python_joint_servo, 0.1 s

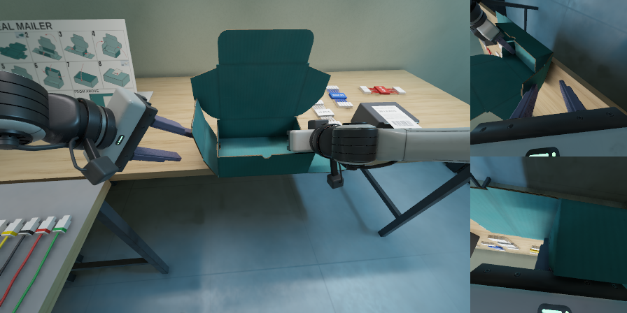R joints 99 47 -112 120 -149 61 -91, 585 -170 800, 79 8 -60, -9 100 0, 2. L joints 121 64 -114 135 -107 46 -58, 460 129 875, 56 -44 -70, -42 58 -70, 55. Torso joints 189. Base. Head 1 46. Camera 149 2 1160, 70 1 -72, 2 -100 0
right.servo_j([1.720, 0.829, -1.947, 2.092, -2.593, 1.073, -1.583])
right.gripper.move(0.002)
left.servo_j([2.105, 1.118, -1.986, 2.361, -1.872, 0.806, -1.018])
left.gripper.move(0.055)
torso.move(0.189)
base.move(0.000, 0.000, 0.000)
head.move(0.019, 0.801)

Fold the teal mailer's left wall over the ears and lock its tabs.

right.servo_j([1.714, 0.826, -1.956, 2.080, -2.576, 1.055, -1.596])
right.gripper.move(0.000)
left.servo_j([2.125, 1.021, -1.972, 2.342, -1.925, 0.872, -1.036])
left.gripper.move(0.056)
head.move(0.021, 0.799)
